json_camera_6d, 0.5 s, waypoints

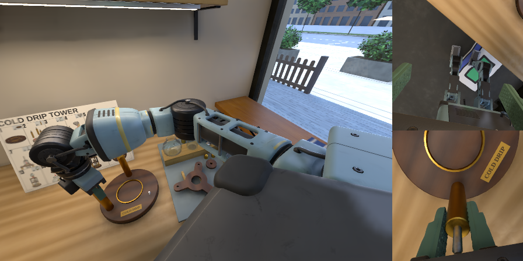R -309 197 441, 0 79 62, 89 29 -36, 24. L -278 158 45, 0 79 62, 64 -47 60, 110. Base. Head -50 38. Camera 556, 0 -79 -62
{"right": {"position": [-0.309, 0.197, 0.441], "rotation": [0.463, -0.548, 0.696, 0.886, 0.286, -0.364], "gripper": 0.024}, "left": {"position": [-0.278, 0.158, 0.045], "rotation": [-0.767, -0.393, 0.507, 0.642, -0.474, 0.603], "gripper": 0.110}, "base": [0.000, 0.000, 0.000], "head": [-0.874, 0.663]}

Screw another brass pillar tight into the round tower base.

{"right": {"position": [-0.309, 0.199, 0.441], "rotation": [0.999, -0.022, 0.029, 0.037, 0.617, -0.786], "gripper": 0.015}, "left": {"position": [-0.278, 0.158, 0.045], "rotation": [-0.767, -0.393, 0.507, 0.642, -0.474, 0.603], "gripper": 0.110}, "base": [0.000, 0.000, 0.000], "head": [-0.874, 0.661]}
